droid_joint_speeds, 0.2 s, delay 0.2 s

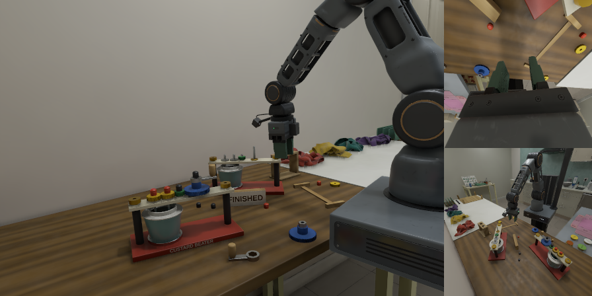R joints 6 18 119 -4 44 -14, 444 -51 168, -2 -5 -100, 19 -98 4, 39. Torso joints 576. Base. Camera -54 691 365, 71 -68 -19, -70 -71 -6

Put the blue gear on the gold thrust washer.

[-0.38, -0.18, 0.44, -0.11, -0.16, -0.24, 0.58, 0.000, 0.000, 0.000, 0.00]
